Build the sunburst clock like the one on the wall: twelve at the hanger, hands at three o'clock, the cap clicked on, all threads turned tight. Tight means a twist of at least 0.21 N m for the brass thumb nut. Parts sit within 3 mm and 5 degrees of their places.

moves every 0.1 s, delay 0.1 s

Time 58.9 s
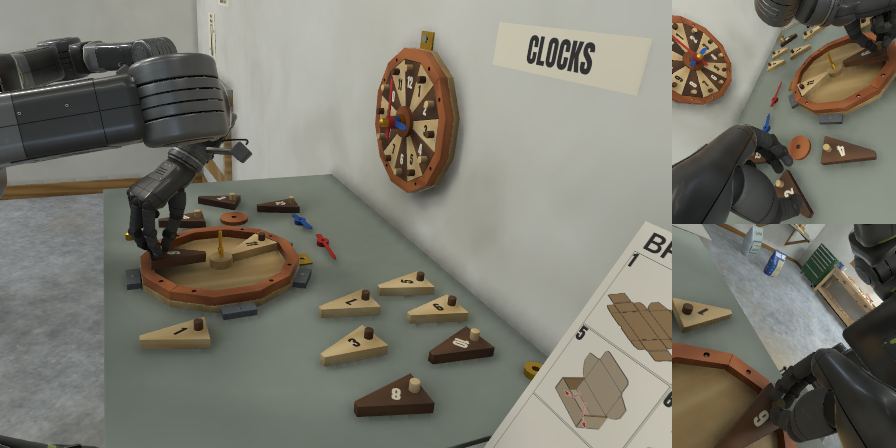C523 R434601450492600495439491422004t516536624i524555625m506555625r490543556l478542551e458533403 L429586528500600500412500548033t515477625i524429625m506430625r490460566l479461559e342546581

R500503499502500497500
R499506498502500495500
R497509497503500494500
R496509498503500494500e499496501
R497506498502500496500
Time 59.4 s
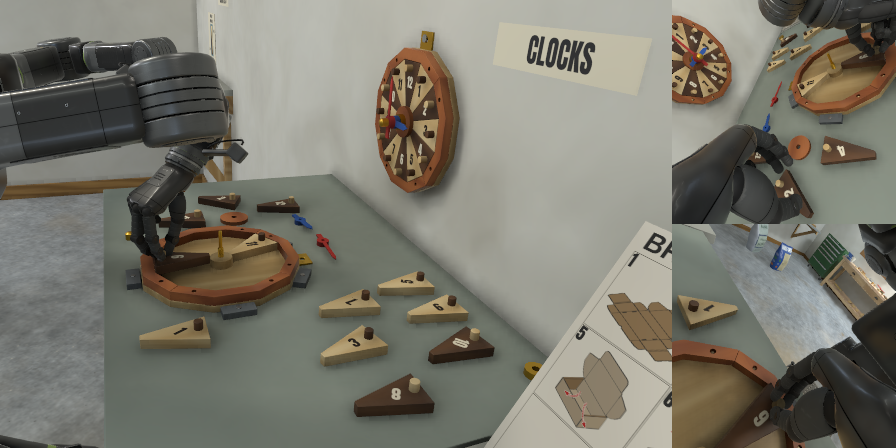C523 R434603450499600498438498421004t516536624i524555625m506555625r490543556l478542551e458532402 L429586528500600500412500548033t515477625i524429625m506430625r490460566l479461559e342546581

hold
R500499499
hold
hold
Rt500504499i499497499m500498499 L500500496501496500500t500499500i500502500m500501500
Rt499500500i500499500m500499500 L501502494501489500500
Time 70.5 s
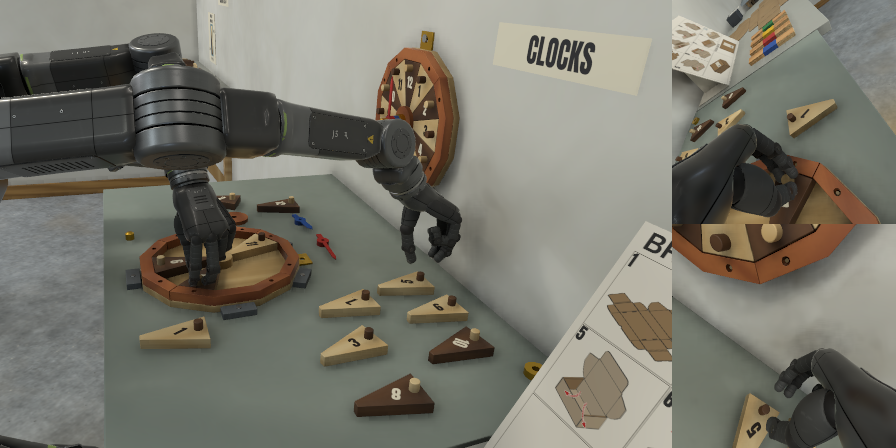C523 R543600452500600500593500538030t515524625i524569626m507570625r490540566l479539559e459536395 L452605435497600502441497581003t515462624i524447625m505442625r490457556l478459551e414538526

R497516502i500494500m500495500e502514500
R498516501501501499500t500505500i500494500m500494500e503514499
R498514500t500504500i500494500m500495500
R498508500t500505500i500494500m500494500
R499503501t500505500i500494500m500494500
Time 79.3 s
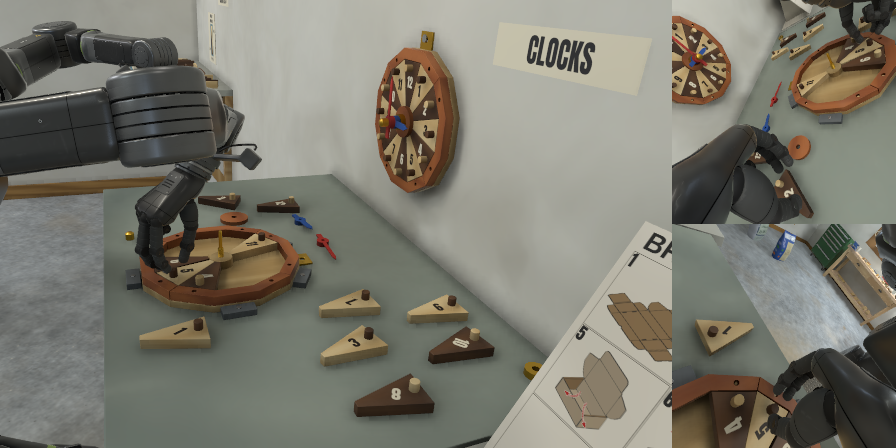C523 R442600439499600504434502425025t515526625i524566626m507567626r490541559l478541553e458533386 L429586528500600500412500548033t515477625i524430625m506429625r490460566l479461559e341538580

R511499478499537500500r500500503e492501460
R513500474499543500500r500500502l500500502e489506453
R513498473499546500500r500500502e484504447
R513500473500547500500r500500502e481507447
R513499474500547501500r500500502l501500501e475507449
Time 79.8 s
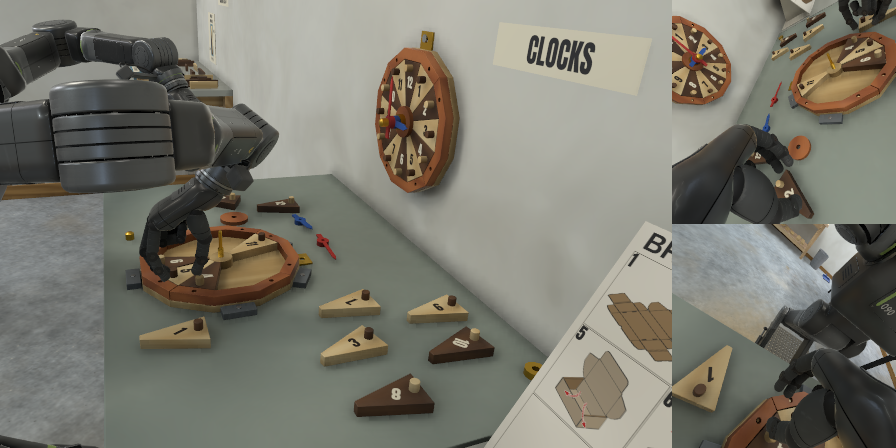C523 R448600428501600502401502483030t515524625i524569625m507569626r490540564l478540558e454534366 L429586528500600500412500548033t515477625i524430625m506429625r490460566l479461559e341537580

R513499474500547500500e472508450
R513499474499546501500e468509450
R513499474499546500500l500499501e465511453
R513498475500545500500e463512457
R511499477500542500500e463513462
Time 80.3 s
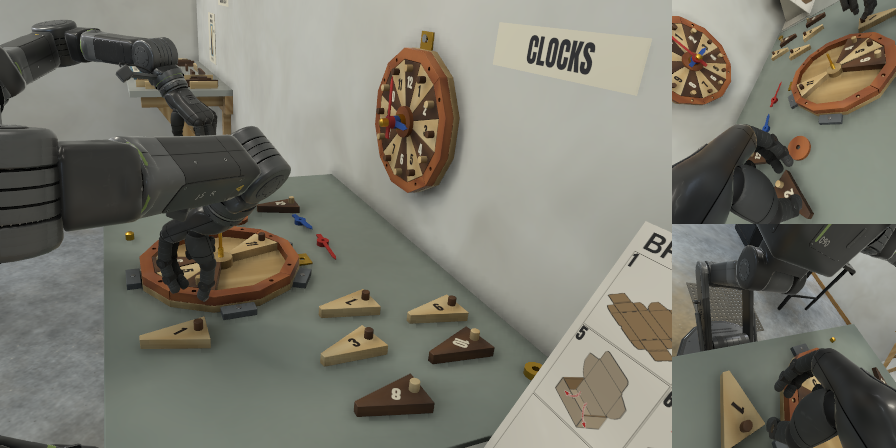C523 R455600415501600500420501560030t515524625i524569625m507569626r490540566l479539559e439538342 L429586528500600500412500548033t515477625i524430625m506429625r490460566l479461559e341538580

R508499482500531501500
R505499489500519501500
R503499496500509500500
R501499500
hold
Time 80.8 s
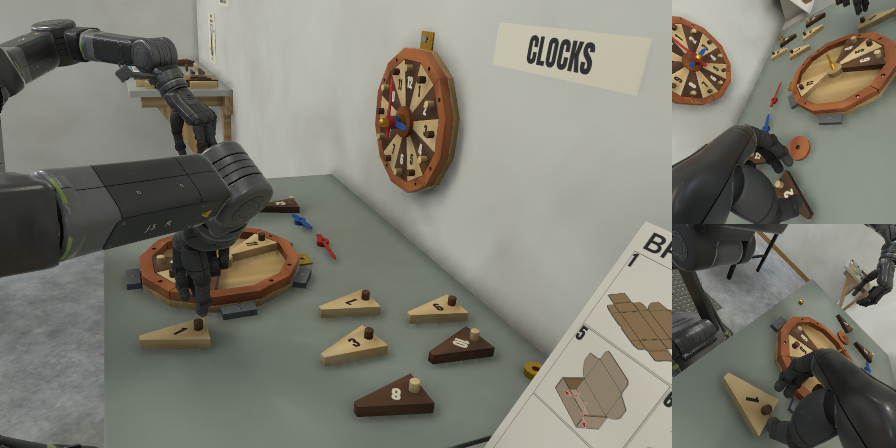C523 R459600409500600500450500587030t515524625i524569625m507569626r490540566l478539560e427543330 L429586528500600500412500548033t515477625i524430625m506429625r490460566l479461559e341537580

hold
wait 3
R499499501
hold
hold
R499500500
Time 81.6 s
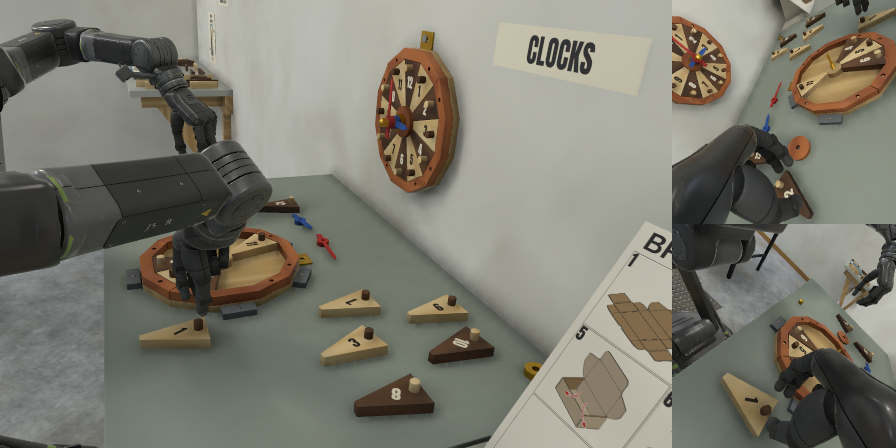C523 R459599409501600500450500586030t515524625i524569625m507569626r490540566l478539560e427543330 L429586528500600500412500548033t515477625i524430625m506429625r490460566l479461559e341537580

hold
hold
R499505500t500506500i500495500m500494500
R499512500
R499517500t500506500i500494500m500494500
R499516500t500505500i500494500m499494500
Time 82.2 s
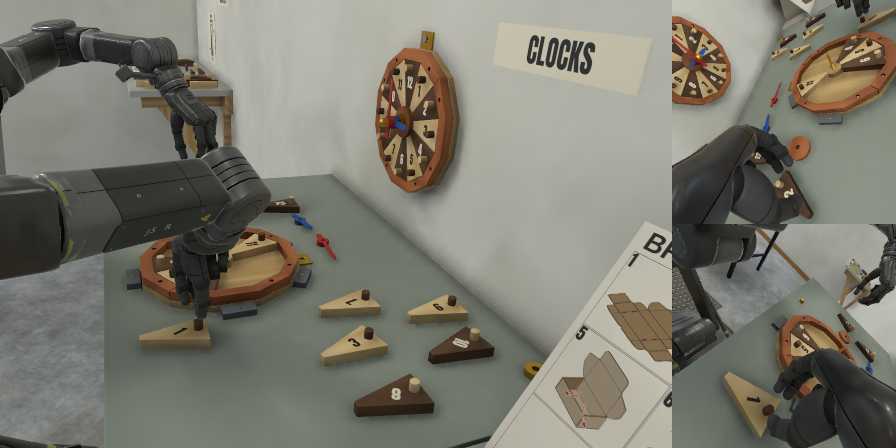C523 R458601409501600500450500586025t515527625i524567626m507567626r490540566l478539560e427543330 L429585528500600500412500548033t515477625i524430625m506429625r490460566l479461559e341537580

R499513500t500505500i500494500m500494500
R500509500t500505500i500494500m500494500
R500505500t500505500i500494500m500494500
Rt500505500i500494500m500494500
Rt500500499i500494499m500499499
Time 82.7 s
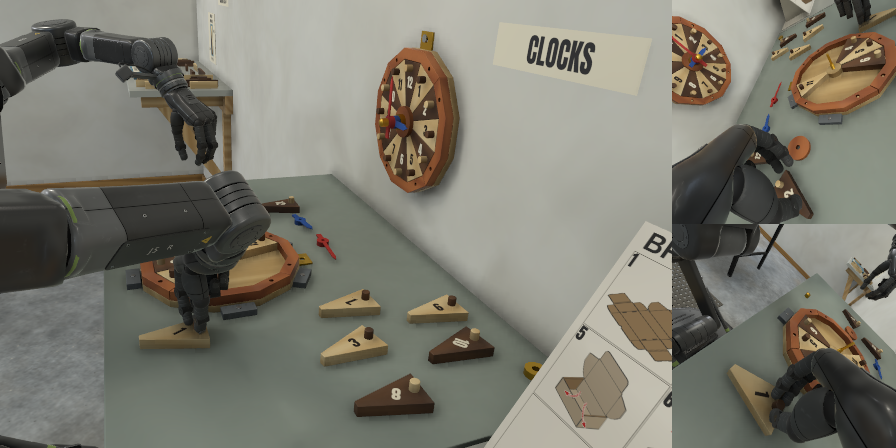C523 R458608409501600500450500586008t515535625i524557626m507557626r490540566l478539560e428544330 L429586528500600500412500548033t515477625i524430625m506429625r490460566l479461559e341537580

R499500499500500501500t500505498i499498499m500497498
Rt501510496i499498498m499496497r500500498l501500498
Rt501511497i499499499r500500497
Rt501508498l501500497
R500496500i499497499m500496499r500500497
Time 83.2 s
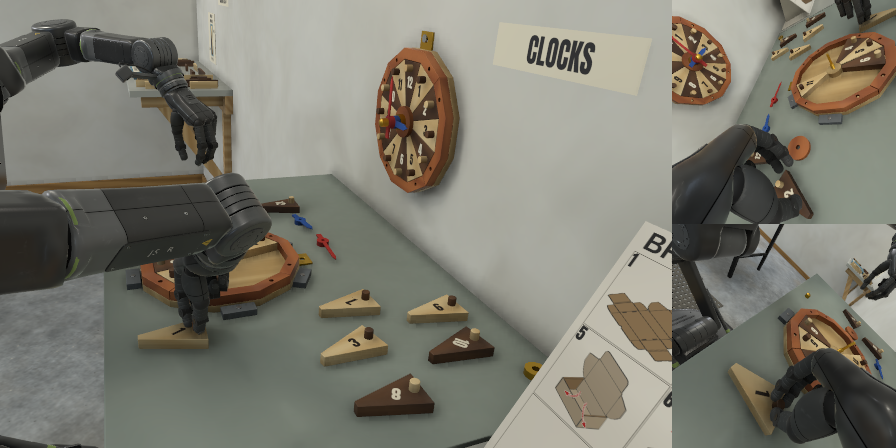C523 R458608409500600500450500586004t515536624i524555625m506556625r490540564l479539558e428545330 L429586528500600500412500548033t515477625i524430625m506429625r490460566l479461559e341537580

R500491500r500500497l500500498
R500480501i499496499l500500498
R500468503500501499500
R506464513500504498500t500507498r500501498l500501498e504488505
R514471529501509498500e514483514
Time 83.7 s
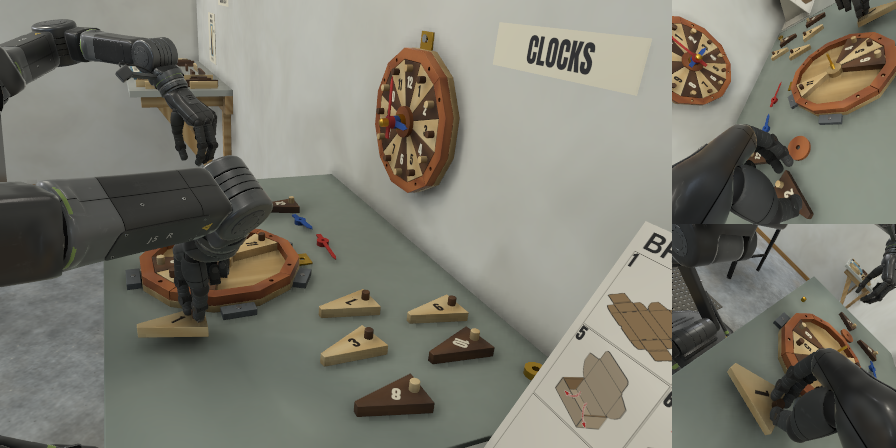C523 R459602409500600500450500587004t515536624i524555626m506555626r490540561l479539555e428544330 L429586528500600500412500548033t515477625i524430625m506429625r490460566l479461559e341537580

R523483545501514497500m500496498r500501498
R529494556501517496500l500501499 L500500501
R532497561501519494500t500508498i499495498r500501498l500501499
R533499563501520494500t500509497l500501498e532480544
R531499560501519494500e528477547
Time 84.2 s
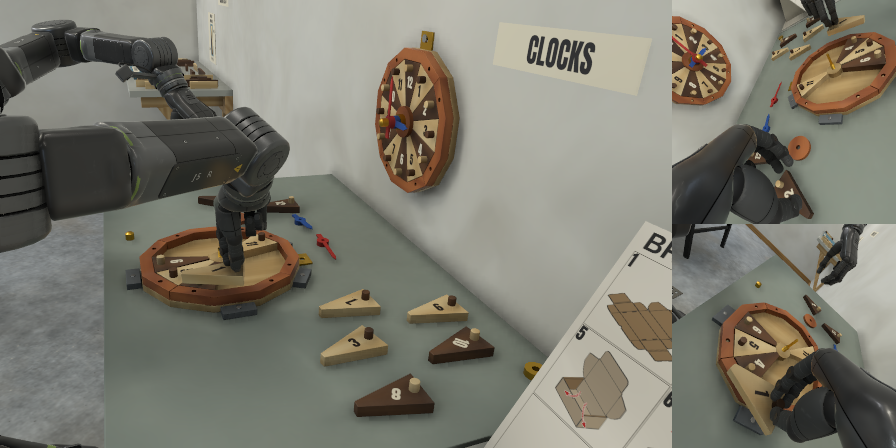C523 R470594431506600500471502596004t515536624i524555626m506555626r490541558l478541553e439535342 L429585528500600500412500548033t515477625i524430625m506429625r490460566l479461559e341538580

R528499555500518494500r499501499
R521503542500514495500r499501499
R512508524
R504511508501503499500
hold
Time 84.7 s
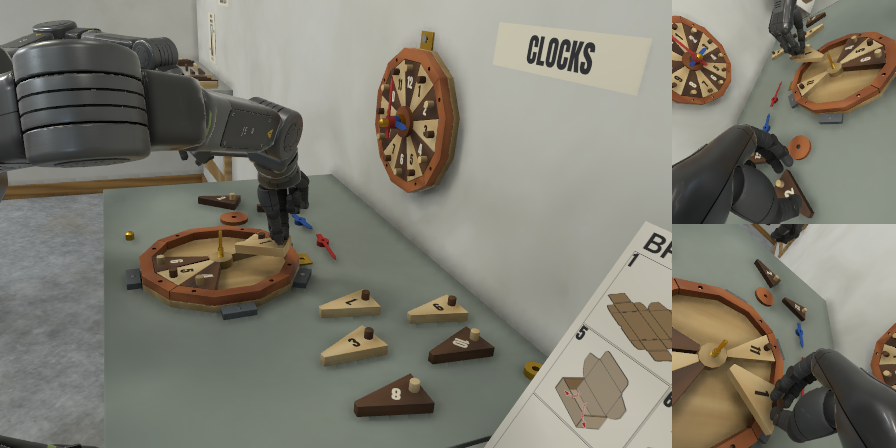C523 R482595454513599497496503600004t515536624i524555625m506555626r490543557l478541551e450527362 L429586528500600500412500548033t515477625i524430625m506429625r490460566l479461559e341538580

hold
hold
hold
R500500501
R500501501500500501500
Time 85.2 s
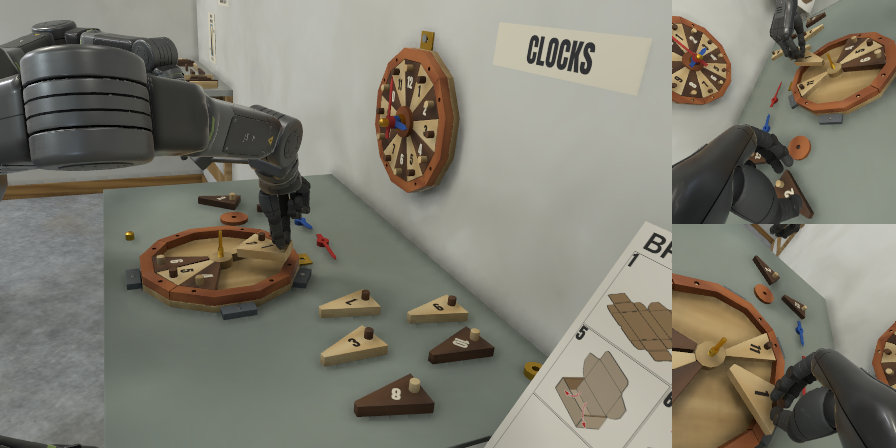C523 R483597455513599498498502600004t515536624i524555625m506555626r490543556l478541551e450528363 L429585528500600500412500548033t515477625i524430625m506429625r490460566l479461559e341538580

R499504501
R498506500
R498507499
R497505499500500501500
R496503500500500502500
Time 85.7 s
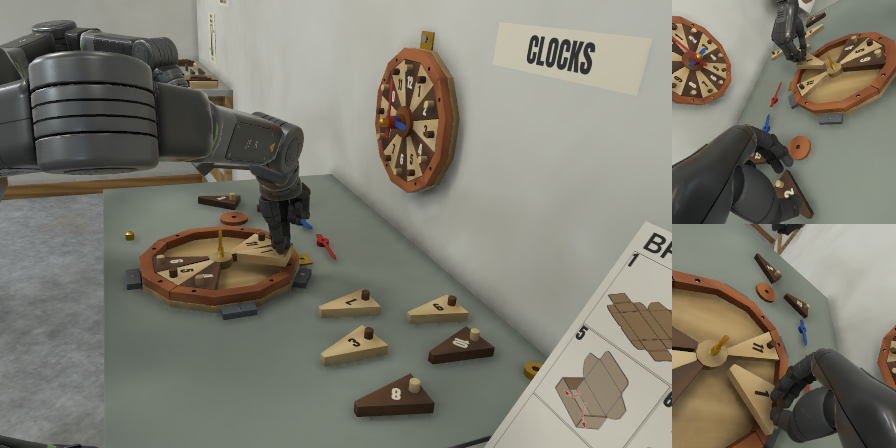C523 R483600455512599498498503600004t515536624i524555625m506555626r490543556l478541551e451529364 L429586528500600500412500548033t515477625i524430625m506429625r490460566l479461559e341538580

R495501500501500503500
R495501500501500503500
R496501499500500503500
R498503500500500503500
R500506500501500505500
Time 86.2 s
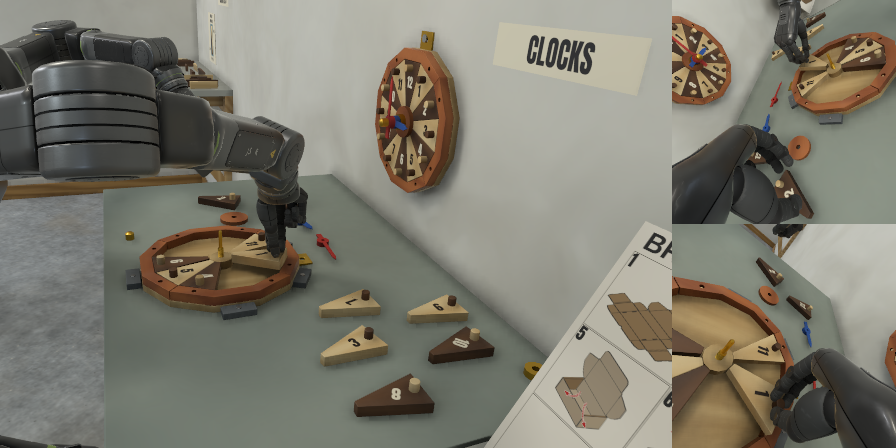C523 R481601455507600498497502600004t515536624i524555625m506555626r490543556l478541551e452531363 L429585528500600500412500548033t515477625i524430625m506429625r490460566l479461559e341538580

R502510499501500506500
R502510498501500507500
R501506499
hold
hold
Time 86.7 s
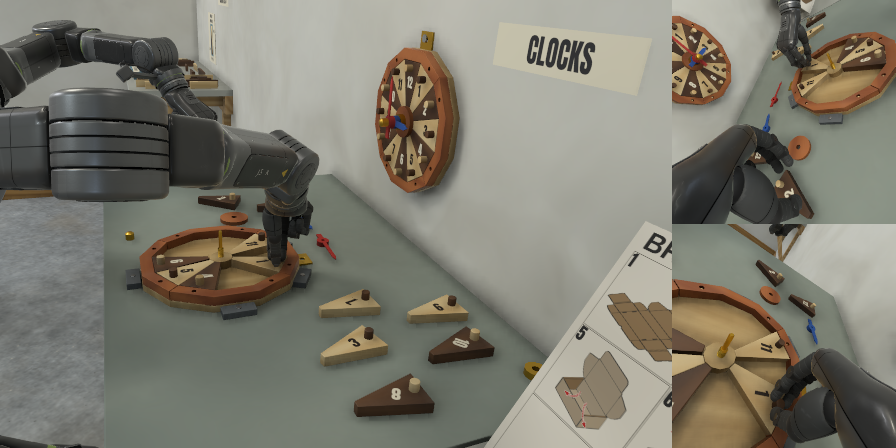C523 R481605455498600500497500600004t515536624i524555625m506555625r490543556l478541551e453536364 L429586528500600500412500548033t515477625i524430625m506429625r490460566l479461559e341538580

hold
hold
R500499499t500504499i499498499m500498499
Rt500501500i500500501m500499500
Rt500499500i500501500m500501500
R499498499t500498500i500502500m500502500
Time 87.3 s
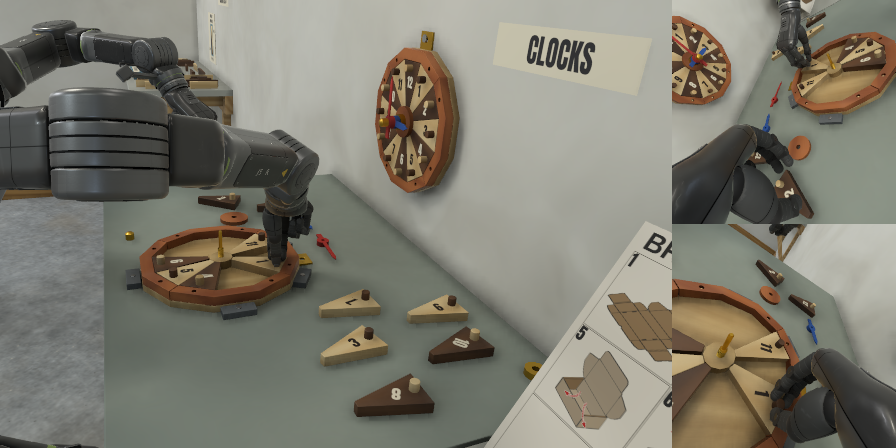C523 R481605455499600500497500600006t515535625i524555626m506556626r490543556l478541551e453536364 L429586528500600500412500548033t515477625i524430625m506429625r490460566l479461559e341538580

R499497499i500502499m500503499
R499494499t500497500i500503500m500503500e499494500
R499489500t500492500i500509500m500509500r500499502l500499502
R499483500t500494500r501497504l501497503
R499474500r500498506l501498505
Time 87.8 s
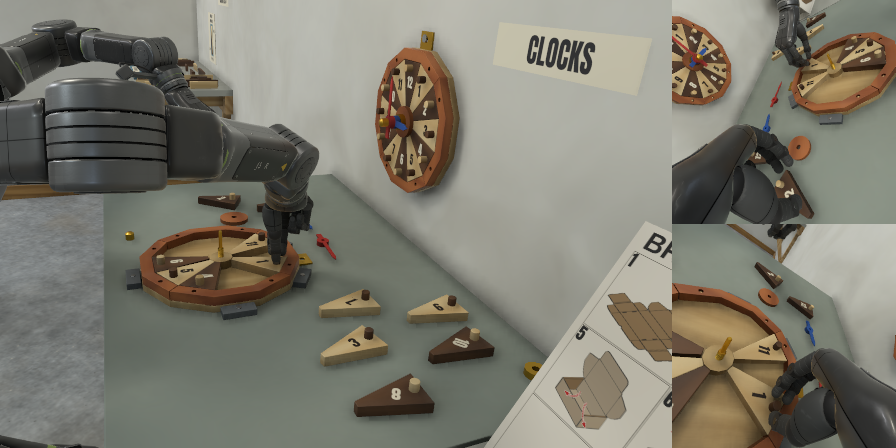C523 R481603455499600499497500600018t515529625i524562625m506562625r490542557l478541552e453534364 L429585528500600500412500548033t515477625i524430625m506429625r490460566l479461559e341537580

R499467499i499503500r500500504
R499475499r500500503l500500503
Rr500500502
Rr500499503l500500502
R500499500r500500502
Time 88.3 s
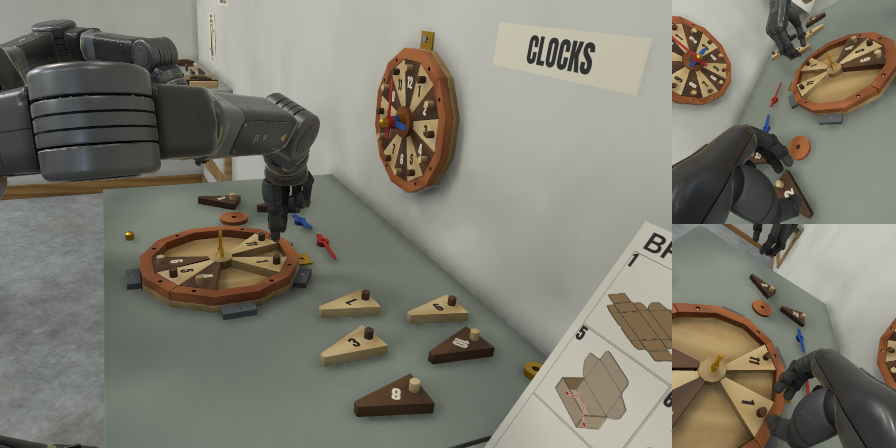C523 R481593455499600499497500600024t515527624i523566625m506566625r490540563l478539557e451530363 L429585528500600500412500548033t515477625i524430625m506429625r490460566l479461559e341537580

Rr500500502l501500502
B500496500
B500484500
B501468500
B501454500
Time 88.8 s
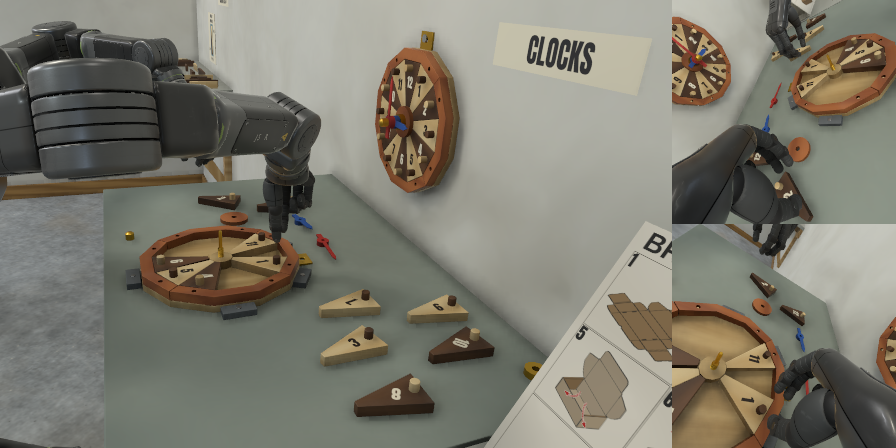C523 R482593453499600499497501600024t515527624i523567625m506566625r490540566l479539559e452530361 L430586526500600499412501548033t515477625i524430625m506429625r490460566l479461559e342537578

B501450500
B500453500
B500467501
B500484501
hold
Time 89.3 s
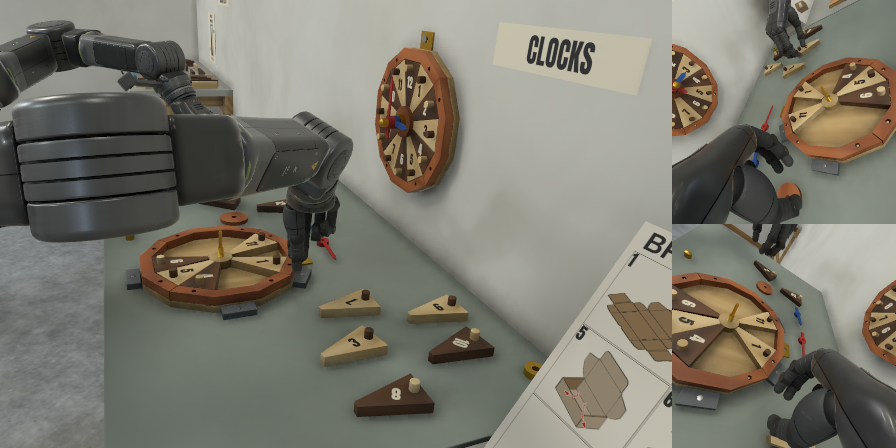C523 R492593430498600500497500600024t515527624i523567625m506566625r490540566l479539559e461530341 L439585503500600501412499548033t515477625i524430625m506429625r490460566l479461559e350537557

hold
hold
hold
hold
hold
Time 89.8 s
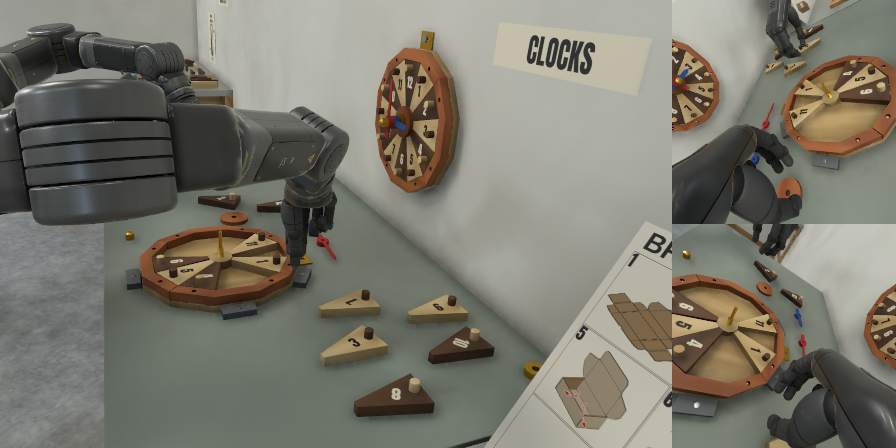C523 R491593433499600499497501600024t515527624i523567625m506566625r490540566l479539559e461530341 L438586505500600500412500548033t515477625i524430625m506429625r490460566l479461559e351537557

hold
hold
R505500495500502500500t500498500i500502500m500502500 L504501504500497500500t500499500i500501500m500501500
R514503486500504500500t500497500i500503500m500503500 L511503508500494500500t501495499i499502500m500502500r500500499
R530507473500509499500 L524507517500486500500t500499500i500501500m500501500r499500500
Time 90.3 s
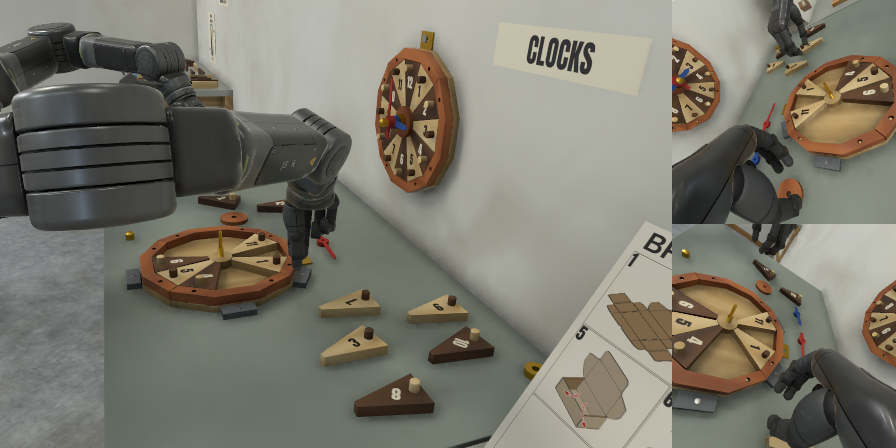C523 R492593431499600499499501600026t515526624i523567625m506567625r490540566l479539559e461531340 L440586506500600500411500546032t515477625i524430625m506430625r490460566l479461559e351537557

R543510462500512499500e495509485 L537511526500479500500
R550511456500514499500e496510486 L545514532500474500500r500500501
R549510456500514499500e497510489 L548515535501472499500
R536508467500511499500e498508494 L548515536501472499500e535497493
R523504479500507499500 L548514536501472499500e538496491
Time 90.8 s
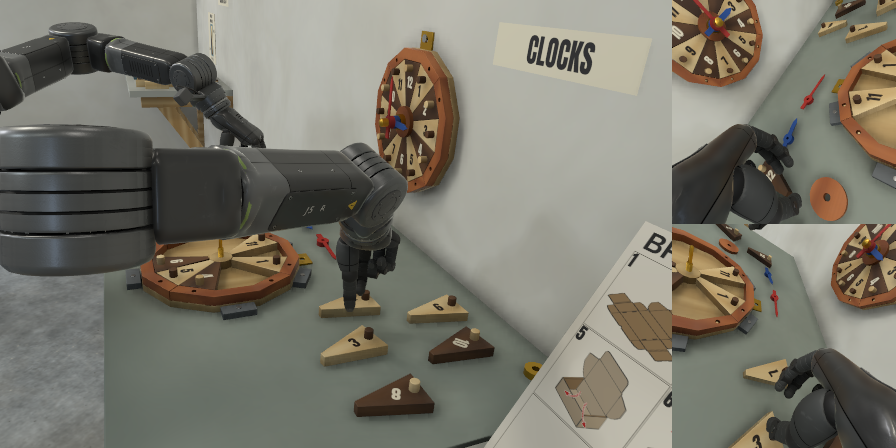C523 R514599413500600500520500598030t515524624i523569625m506569625r490540566l479539559e459535334 L460593520500600500400500509030t515476625i524431625m506431625r490460566l478461559e362537555

R510500491500503499500e500502500 L546512535501473499500e540497487
L542514533500475499500e540502486
L532509524500481499500e531503488
L519506515501488499500
L508501506501494499500
